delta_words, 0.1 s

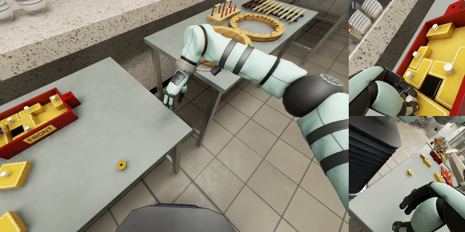R 2 380 307, 0 100 0, -74 0 -68, 22, tips 13 22 104, 20 57 105, 5 57 105. L -593 410 205, -4 100 2, 38 4 -93, 6, tips 13 -29 104, 21 -46 105, 5 -49 105. Base. Camera 472, -1 83 56, 100 1 0

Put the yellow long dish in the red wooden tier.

R right 0 open 1t500500500i500500500m500500500 L down 11 close 6t501494498i499503499m500504498 B500500500
